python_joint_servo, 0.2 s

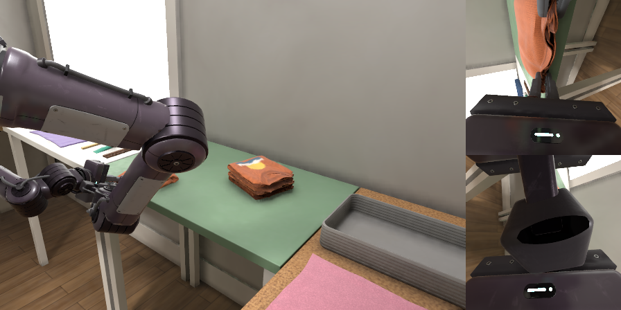R joints 69 24 -135 95 43 -36 1, 507 38 15, 75 55 -37, 44 0 90, 6. L joints 20 31 -81 98 75 -48 -70, 508 146 15, 88 22 -43, -44 1 -90, 7. Torso joints 734. Base. Camera 13 -698 482, 72 58 -38, 63 -78 2
right.servo_j([1.198, 0.422, -2.350, 1.662, 0.744, -0.632, 0.013])
right.gripper.move(0.006)
left.servo_j([0.353, 0.532, -1.410, 1.706, 1.306, -0.843, -1.225])
left.gripper.move(0.007)
torso.move(0.734)
base.move(0.000, 0.000, 0.000)

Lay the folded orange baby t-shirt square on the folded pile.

right.servo_j([1.196, 0.422, -2.349, 1.661, 0.745, -0.631, 0.012])
right.gripper.move(0.007)
left.servo_j([0.352, 0.531, -1.410, 1.703, 1.304, -0.841, -1.222])
left.gripper.move(0.006)
torso.move(0.738)
